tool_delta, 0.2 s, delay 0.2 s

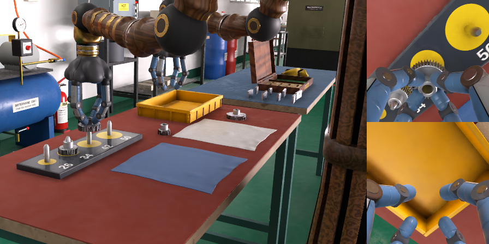R -48 302 1704, 0 100 0, -42 0 -91, 54, tips 0 -37 179, 36 0 179, 0 37 179, -37 0 179. L -262 327 1249, 0 100 0, 43 0 90, 19, tips 0 19 177, 19 -1 178, 0 -20 178, -20 0 178. Base. Camera 424, 1 26 97, 100 -4 0

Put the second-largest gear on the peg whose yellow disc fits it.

R500500500500500500499t500500500i500500500m500500500r500500500 L500499533500500500485t500477484i464499474m500536475r537499473 B500500500
